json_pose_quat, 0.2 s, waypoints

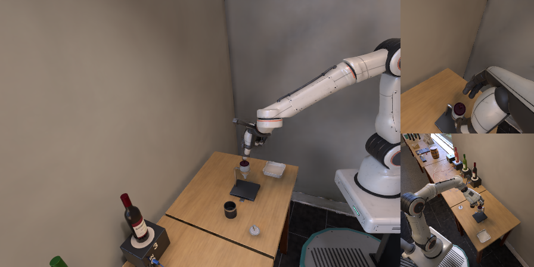R 599 -96 285, 32 -3 -95, -10 -100 0, 65, tips 21 23 177, 34 110 178, 9 109 178, -14 57 93, -31 55 85. Base. Camera 617 761 880, 18 -86 -48, -98 -12 -16
{"arm": {"position": [0.599, -0.096, 0.285], "rotation": [0.006, 0.985, -0.048, 0.164], "gripper": 0.065, "thumb": [0.021, 0.023, 0.177], "index": [0.034, 0.110, 0.178], "middle": [0.009, 0.109, 0.178], "ring": [-0.014, 0.057, 0.093], "little": [-0.031, 0.055, 0.085]}, "base": [0.000, 0.000, 0.000]}

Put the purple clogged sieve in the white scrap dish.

{"arm": {"position": [0.586, -0.115, 0.267], "rotation": [0.018, 0.980, -0.099, 0.171], "middle": [0.009, 0.110, 0.178], "little": [-0.030, 0.055, 0.085]}}
